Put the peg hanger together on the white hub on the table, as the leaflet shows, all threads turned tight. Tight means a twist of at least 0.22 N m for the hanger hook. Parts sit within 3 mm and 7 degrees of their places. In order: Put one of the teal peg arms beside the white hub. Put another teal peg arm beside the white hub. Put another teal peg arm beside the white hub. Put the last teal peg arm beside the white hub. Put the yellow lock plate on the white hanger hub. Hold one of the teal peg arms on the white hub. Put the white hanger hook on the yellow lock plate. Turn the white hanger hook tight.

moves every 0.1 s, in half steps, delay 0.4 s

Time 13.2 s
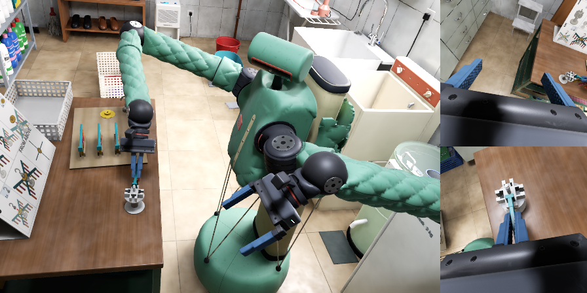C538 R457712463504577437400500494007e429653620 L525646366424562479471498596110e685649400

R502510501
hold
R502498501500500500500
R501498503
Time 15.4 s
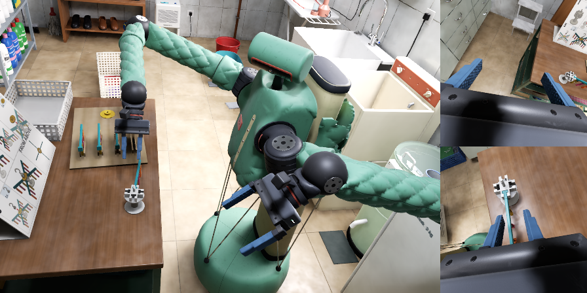C538 R450700476507578437401500489036e432651633 L525646366424562479472498596110e685649400

R454502589500490500500
R458512582500490500500
R467516569500492500500
R479522545500494500500
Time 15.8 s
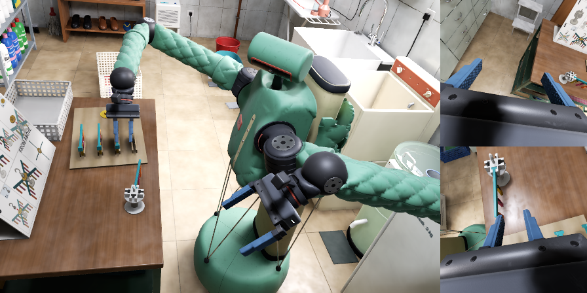C538 R439698497512577437402500481036e439661657 L525646366424562479472498596110e685650400

R490522524e507512513
R495514511
R500504504
hold
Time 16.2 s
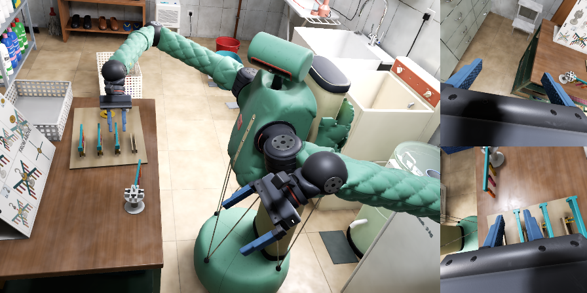C538 R432701511516577438403500476036e444668668 L525646366424562479472498596110e685650400

hold
R501518503
R501538503
R502546501
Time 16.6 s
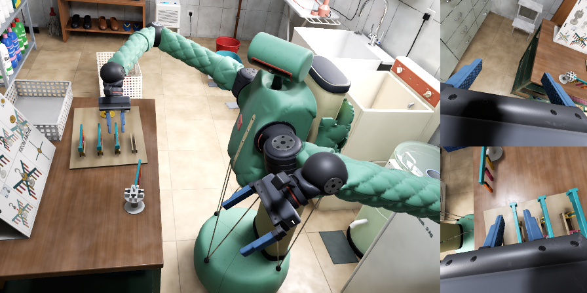C538 R431705513516577438403500475036e445669670 L525646366424562479471498596110e685650400

R502538501
R502522501
hold
hold
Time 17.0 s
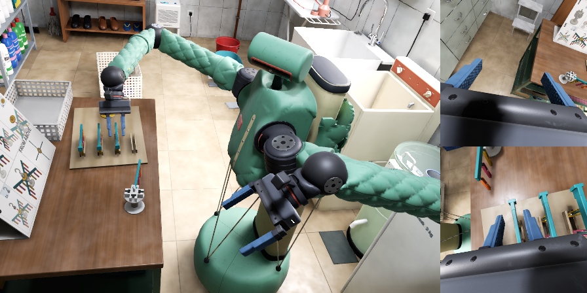C538 R431710513516577438403500475036e445671670 L525646366424562479471498596110e685650400

hold
R501498503500500500464
hold
hold
hold
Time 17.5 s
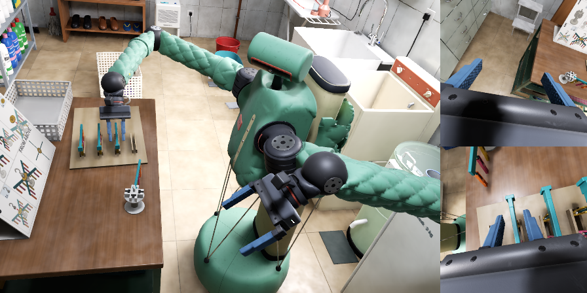C538 R431714512516577438403500475036e445674670 L525646366424562479471498596110e685650400

R501492503
R503474504
R504452502
R503424499e498464490
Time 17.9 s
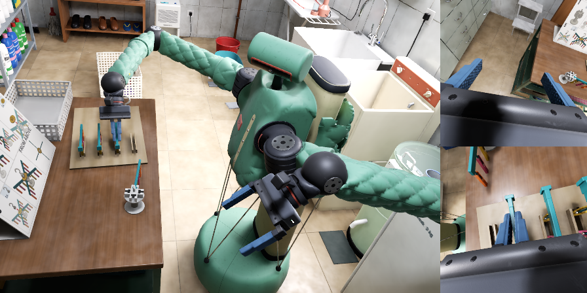C538 R431714512516577438403500475007e445674670 L525646366424562479471498596110e685650400

R504402493500496500500e494456481
R506394479500486500500e484456465
R512402463500476500500
R515422449500468500500
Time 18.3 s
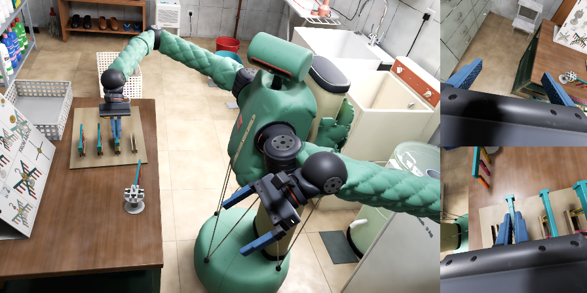C538 R431710513516577438403500475007e445673670 L525646366424562479471498596110e685650400

R516446443500464500500
R515466440500462500500
R518478439498462499500
R518488439498462499500
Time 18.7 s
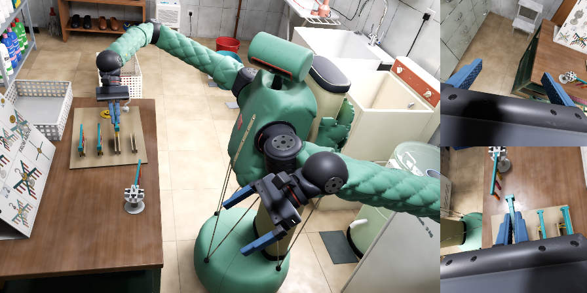C538 R432689508522577440406500466007e442663663 L525646366424562479471498596110e685650400

R518492439500462500500e467504402
R518494439499462502500
R517494441499462502500
R517494441500462500500
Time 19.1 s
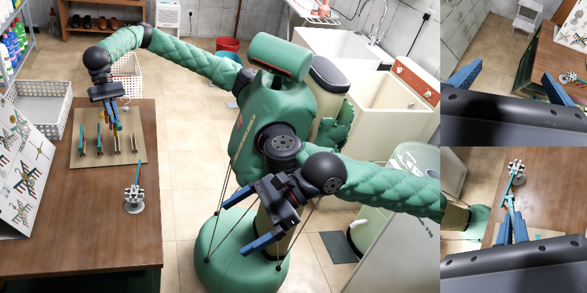C538 R435681495538577449419501441007e433663645 L525646366425562479471498596110e685650400

R516494443500462500500
R517496441500462500500
R515496440500462500500e491502390
R515498440500462500500e496500385
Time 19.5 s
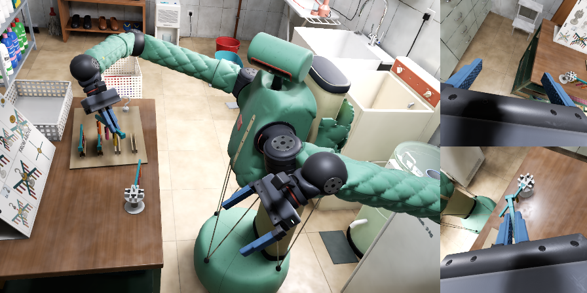C538 R438680481551577461439500421007e427664625 L525646366424562479471498596110e685650400

R513500444499462502500e500504390
R514508442499462502500e505508386
R513516444500464500500e508512387
R512534450500466500500e510520397
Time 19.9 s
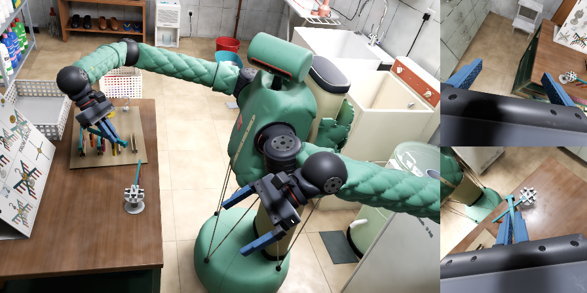C538 R441680468560577477464501407007e424666603 L525646366425562479471498596110e685650400

R510546458500472500500e511526418
R507546477499482502500
R505540491
R502520501
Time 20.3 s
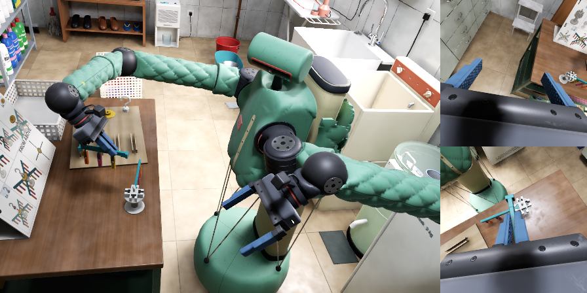C538 R444683454564577497494501400007e426668576 L525646366424562479471498596110e685649400

R501504503
hold
R502498501
R502498501500498500500
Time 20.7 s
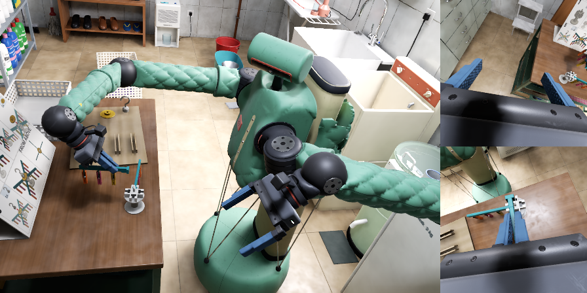C538 R445692449564577504506500400007e426672570 L525646366424562479471498596110e685649400

hold
R501506503
R503526504
R503548504
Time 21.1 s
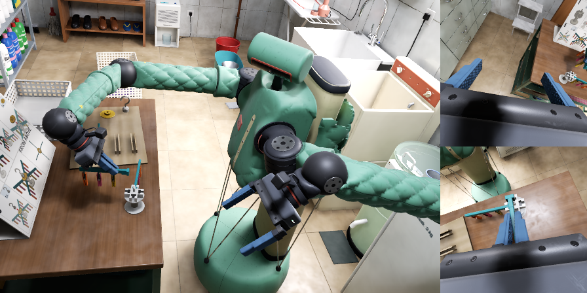C538 R445693449564577504506500400007e426672570 L525646366424562479471498596110e686650400

R501564503
R501564503e499536493
R501550503e500526496
R503530504e501520494
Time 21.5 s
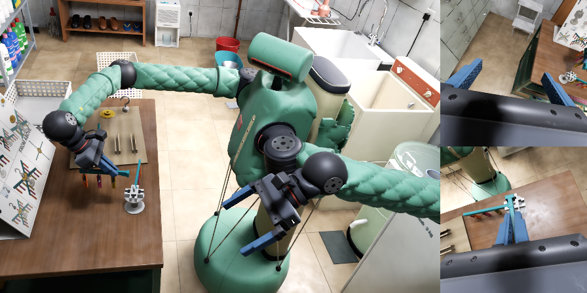C538 R445695449564577504507500400007e426674570 L525646366424562479471498596110e685649400

Re501508489
hold
hold
hold
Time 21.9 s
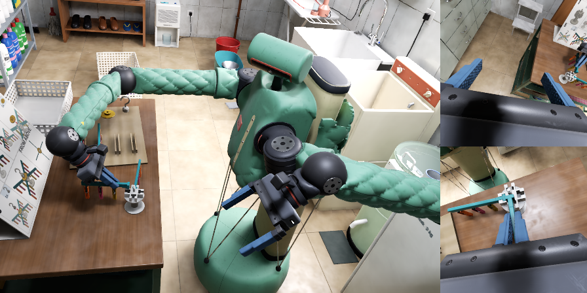C538 R445709449564577505506501400007e426681571 L525646366424562479471498596110e686649400

hold
R501500503
R502502501
R502504501
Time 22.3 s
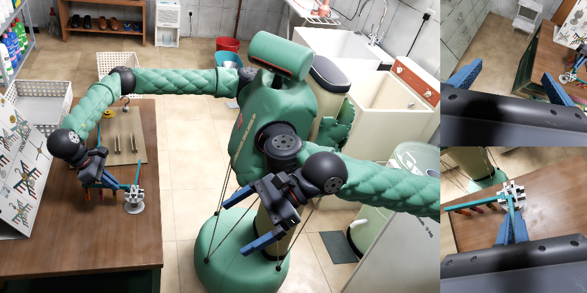C538 R445710449564577504507500400007e426682571 L525646366424562479471498596110e686649400

R501506503
R501510503
R501514503
R501518503
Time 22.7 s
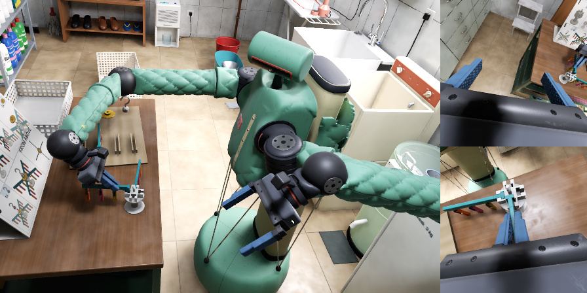C538 R445711449564577504506500400007e426682571 L525646366424562479471498596110e686649400

R501518503
R504510502
hold
R502498501500500500500
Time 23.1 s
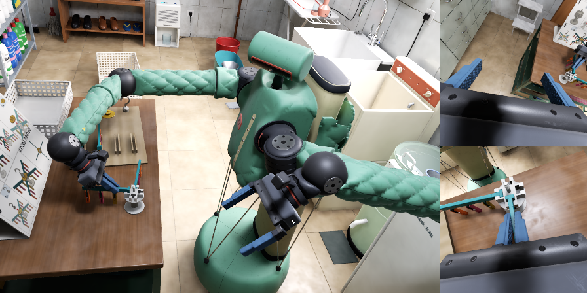C538 R445714449564577504506500400007e426684571 L525646366424562479471498596110e686649400

R501498503
R501498503500500500529
hold
hold
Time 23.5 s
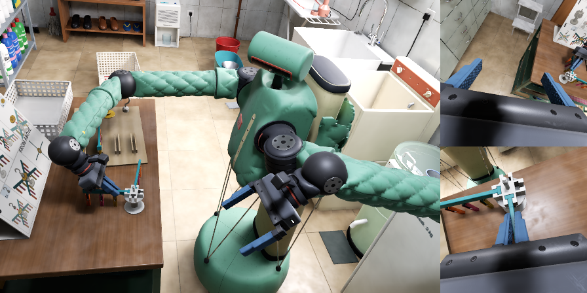C538 R445716449564577504506500400007e426685572 L525646366424562479471498596110e686649400

hold
hold
hold
R503492504
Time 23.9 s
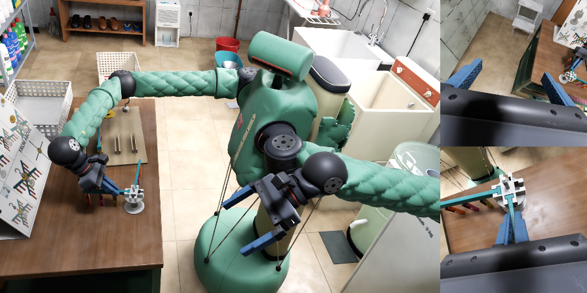C538 R445716449564577504506500400015e426685571 L525646366424562479471498596110e686649400

R503474504
R500454504500502500500
R495434513500510500500
R490424529500518500500e495462536
R483440545500528500500
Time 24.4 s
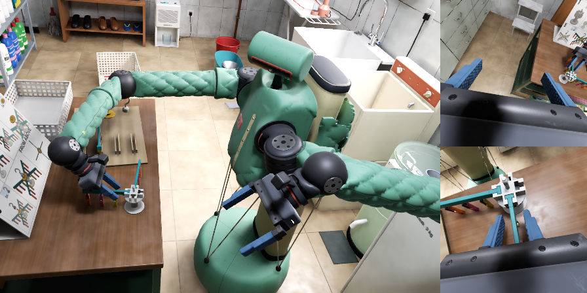C538 R445716449564577505506500400036e426685572 L525646366424562479471498596110e686649400

R478462556500534500500
R473480561498538499500
R474488559498538499500
R475492557500538500500
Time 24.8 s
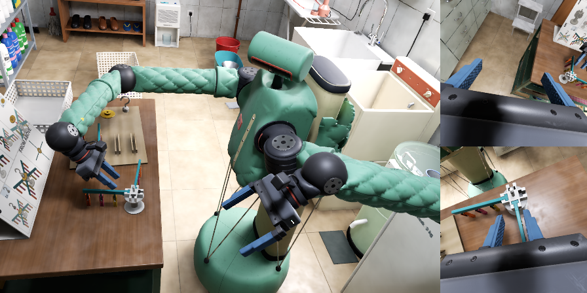C538 R444704451564577500499501400036e425679576 L525646366424562479472498596110e686649400

R475494557500538500500e504496589
R474494559500538500500e507494591
R474496559498538499500e510496586
R473496561498538499500
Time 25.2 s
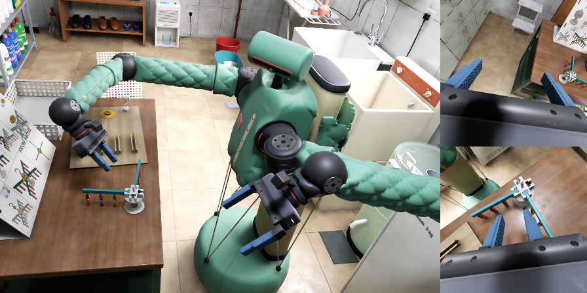C538 R438699463562577482473500404036e423677596 L525646367424562479471498596110e686649400

R472496560500538500500
R472496560500538500500
R472496560500538500500
R472496560500538500500
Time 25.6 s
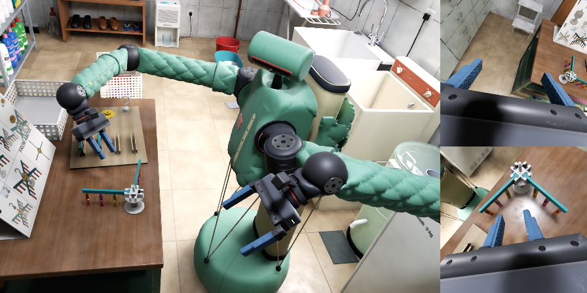C538 R432698475554577466446500416036e425676617 L525646366424562479472498596110e686649400

R471496561500538500500
R471500561498538499500e531486576
R471502561500538500500e532486573
R475506557500534500500e529496562
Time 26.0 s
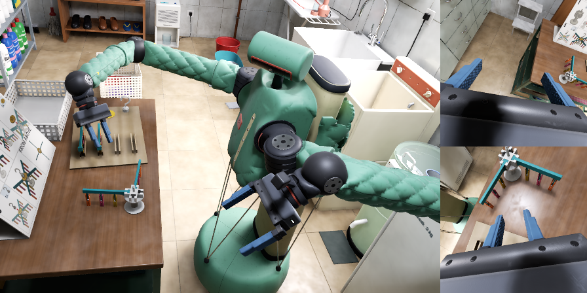C538 R426698488543577452425500434036e429675636 L525646366424562479472498596110e686649400

R476514551500530500500e527502557
R484524537500522500500
R491528522500514500500
R496516512
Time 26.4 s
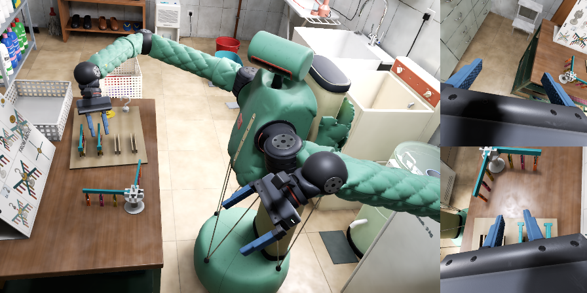C538 R419699500528576441409500458036e436672654 L525646366424562479471498596110e686649400

hold
hold
hold
hold
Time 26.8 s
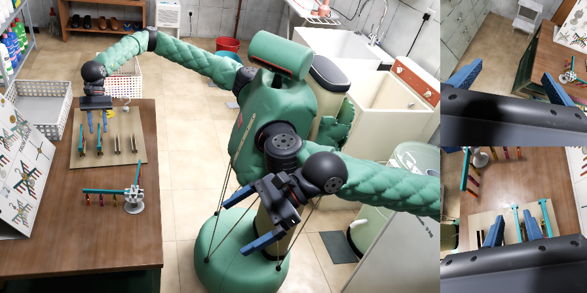C538 R415704508517576437403500474036e441673664 L525646366424562479471498596110e686649400

R502520501
R502540501
R502546501
R501538503
R504522502
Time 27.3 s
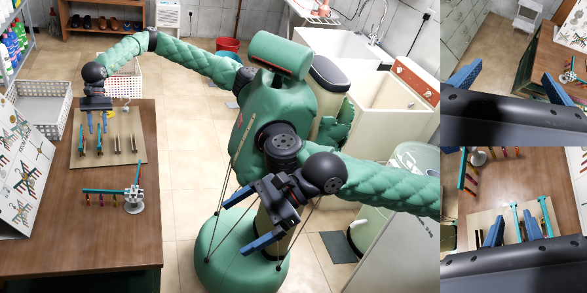C538 R415704509517576437403500474036e441673664 L525646366424562479471498596110e686649400

R504504502
hold
hold
R501498503500502500464
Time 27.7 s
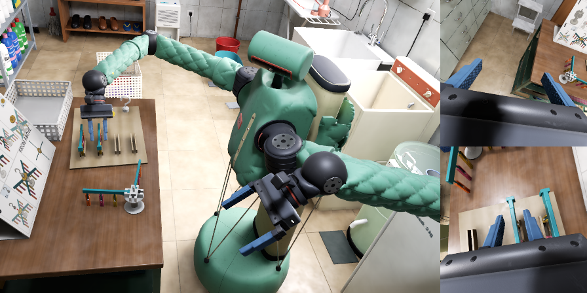C538 R415713508517576437403500474036e440678664 L525646366424562479471498596110e686649400

hold
hold
hold
hold
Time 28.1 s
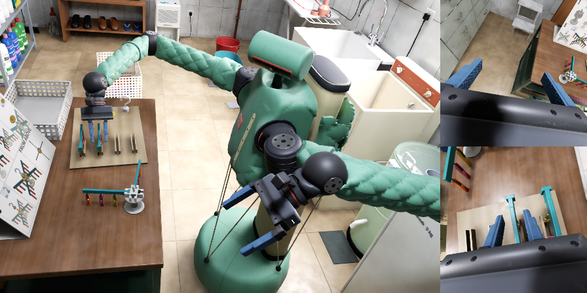C538 R415714508517576437403500474036e440678664 L525646366424562479471498596110e686649400

hold
R504494502
R504476502e498484495
R501452503
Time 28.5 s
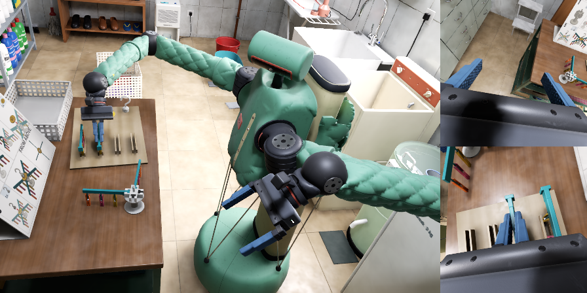C538 R415714508516576437403500475007e440678664 L525646366424562479471498596110e686649400

R502424501500502500500
R506406496500504500500
R516396486500512500500
R524402474500520500500e498432481
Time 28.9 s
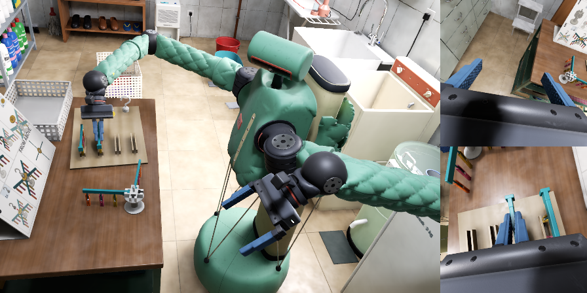C538 R415710508516576437403500475007e441675664 L525646366424562479471498596110e686649400

R533420463499530502500
R539442459499536502500
R542464457500538500500
R541474456500538500500
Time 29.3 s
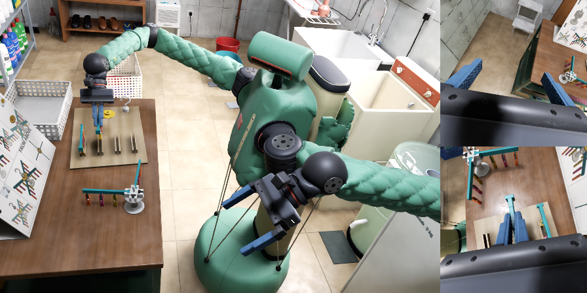C538 R418690505511576436401500483007e441664662 L525646366424562479471498596110e686649400

R541486456500538500500
R542492457500538500500
R539494459500538500500e498436447
R539494459499538502500e499434436
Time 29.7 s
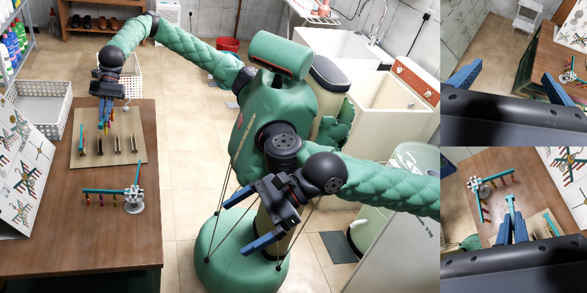C538 R426681496493576436401500510007e441649656 L525646366424562479471498596110e686649400

R542494458499538502500e496440428
R544496458500538500500e496442419
R542496461500536500500e498446416
R542494461500538500500e500444408
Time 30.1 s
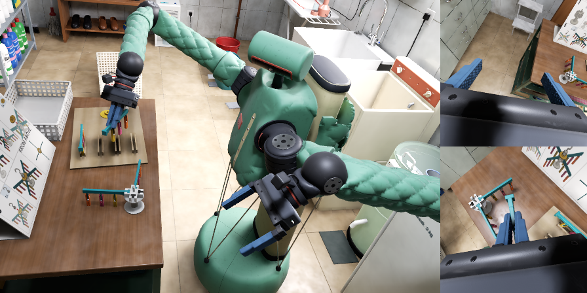C538 R433680487478576439406500534007e441638648 L525646366424562479471498596110e686649400

R542494461500538500500e504446401
R543496459500540500500e506448395
R542496461500538500500e512452394
R542494461500538500500e515454391
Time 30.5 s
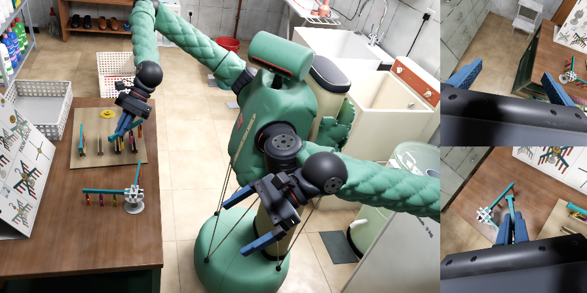C538 R443680477460576449421500561007e441623628 L525646366424562479471498596110e685649400

R544494462500538500500e520456391
R544496462500538500500e524460388
R544498462500536500500e527466390
R544500462500536500500e530472389
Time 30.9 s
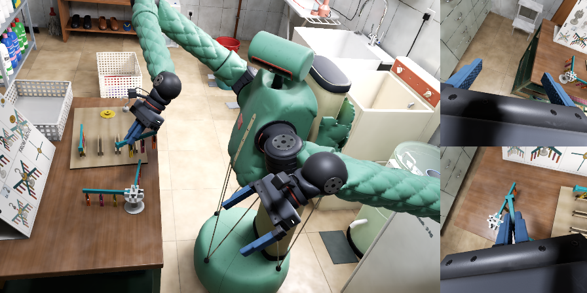C538 R451680469449576461439500579007e443614612 L525646366424562479471498596110e685649400

R547508461500538500500e533478384
R546518463500538500500e533486384
R541534467500534500500
R533546474500526500500
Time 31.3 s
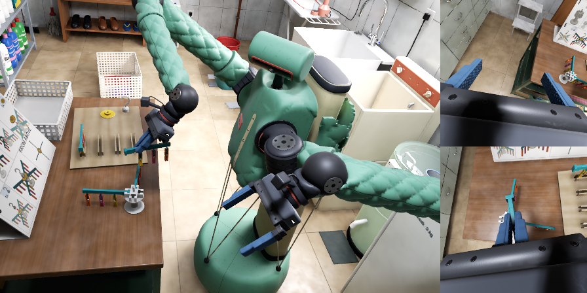C538 R460680460440576476463500593007e448605590 L525646366424562479471498596110e685648400

R522548484500516500500
R510538494500508500500
R504520502
hold
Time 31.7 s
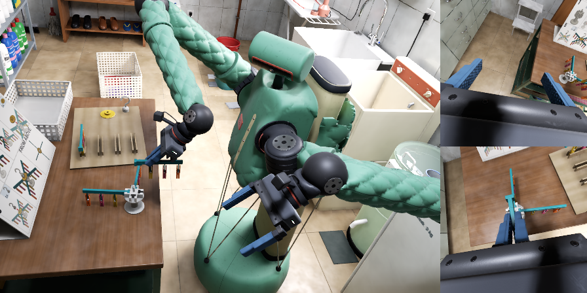C538 R469686452436576493488500599007e455601567 L525646366424562479471498596110e685648400

hold
hold
R502516501
R501538503
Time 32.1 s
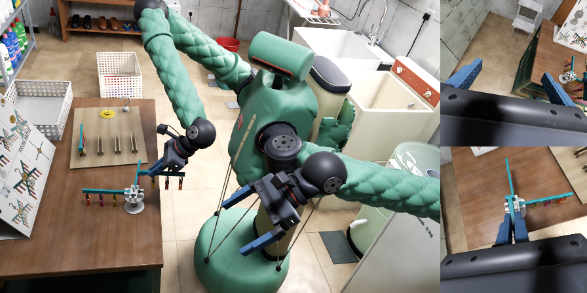C538 R471693450436576496494500600007e456604559 L525646366424562479471498596110e685648400

R501560503
R501568503e491530466
R504558502
R504540502
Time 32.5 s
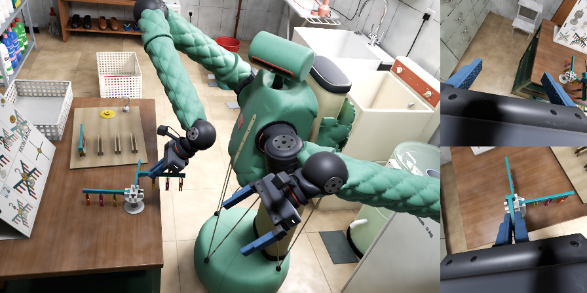C538 R471695450436576496494500600007e455605558 L525646366424562479471498596110e685648400

R503518504
hold
hold
R502498501
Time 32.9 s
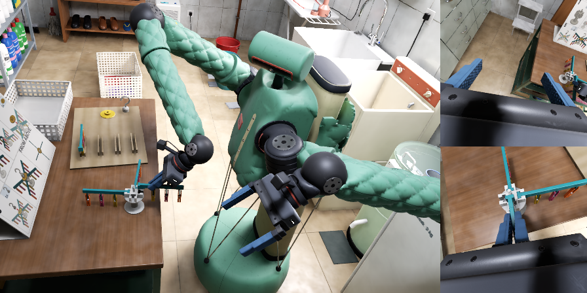C538 R471708450436576496494500600007e453610553 L525646366424562479471498596110e685648400

R502498501
hold
R501498503
R501500503
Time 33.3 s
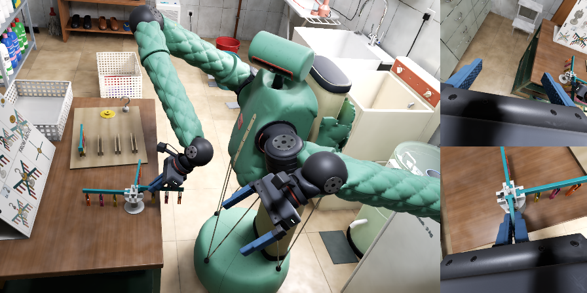C538 R471710450436576496494500600007e453612552 L525646366424562479471498596110e685648400

R501504503
R502506501
R504508502
R504512502
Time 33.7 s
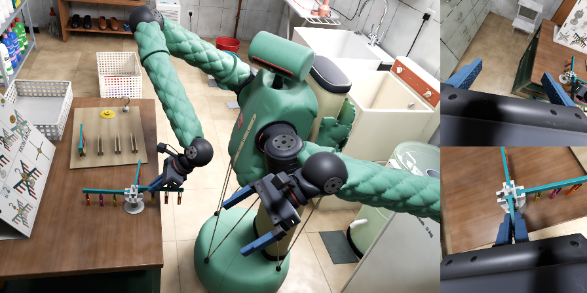C538 R471710450436576496494500600007e453612552 L525646366424562479471498596110e685648400

R501516503
R501518503
R501514503
R501506503
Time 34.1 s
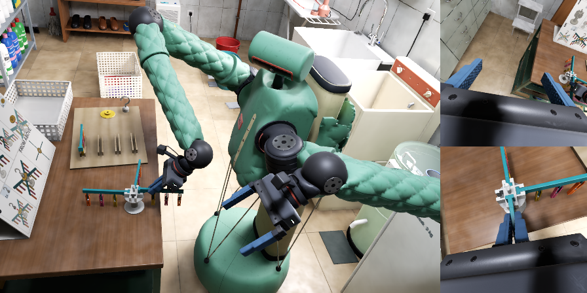C538 R471712450436576496494500600007e452613551 L525646366424562479471498596110e685648400

hold
hold
R501498503498500499529
hold
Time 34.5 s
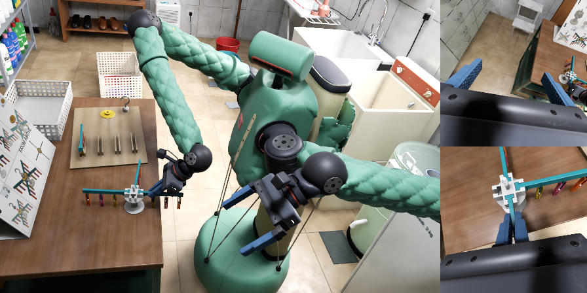C538 R471716450435576496494500600007e452615550 L525646366424562479471498596110e685648400

R502498501500500500500
hold
hold
hold
R503484504
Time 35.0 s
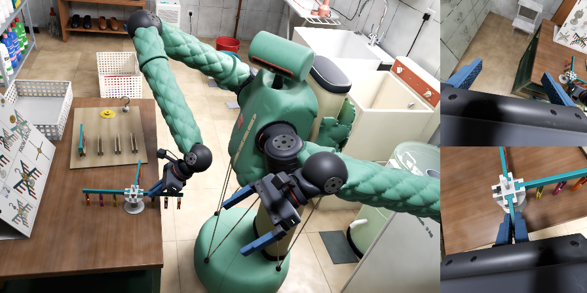C538 R471716450436576496494500600019e451615550 L525646366424562479471498596110e685648400

R503464504
R494442508500494500500
R481428515500486496500e498472557
R467430526499476493500e484480584
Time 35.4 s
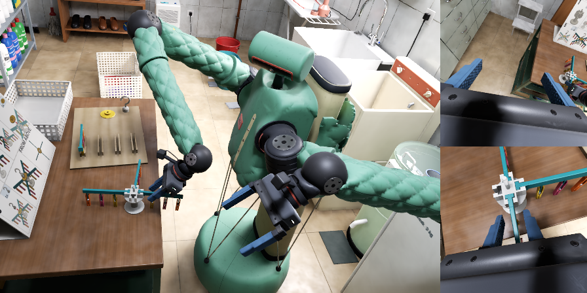C538 R471716450436576496494500600036e452615550 L525646366424562479471498596110e685648400

R455452535500468491500
R450474540503464490500
R449488539504464488500
R449492539504462488500
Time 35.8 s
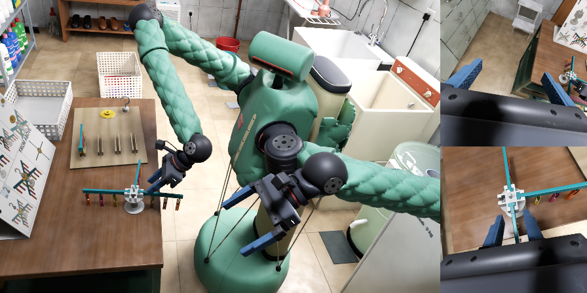C538 R468704452437578492487500599036e451609563 L525646366424562479472498596110e685648400

R450496540505462491500
R450496540505462491500
R449498542505462489500e480540587
R449498542506464492500
